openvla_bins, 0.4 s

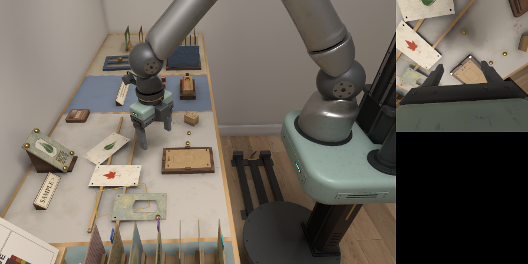R -116 9 769, 0 76 65, 60 -52 61, 86. Base. Camera 574, 1 -78 -63

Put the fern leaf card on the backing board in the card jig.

90 122 140 133 209 192 199 128 128 128
